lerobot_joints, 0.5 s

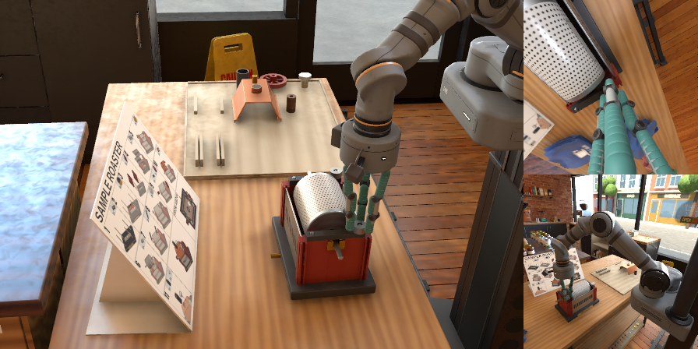R joints -89 63 44 84 -16 61 88, 444 350 164, 0 0 -100, -98 -22 0, 24. Torso joints 875. Base. Camera 741 1271 877, -10 -83 -54, -99 11 2
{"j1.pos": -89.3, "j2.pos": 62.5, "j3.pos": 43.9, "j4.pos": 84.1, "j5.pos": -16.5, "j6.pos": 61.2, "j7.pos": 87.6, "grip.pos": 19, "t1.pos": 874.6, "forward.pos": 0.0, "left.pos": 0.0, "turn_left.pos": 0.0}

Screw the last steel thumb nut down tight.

{"j1.pos": -90.3, "j2.pos": 63.7, "j3.pos": 44.4, "j4.pos": 83.0, "j5.pos": -16.6, "j6.pos": 61.9, "j7.pos": 103.1, "grip.pos": 12, "t1.pos": 874.5, "forward.pos": 0.0, "left.pos": -0.1, "turn_left.pos": 0.0}
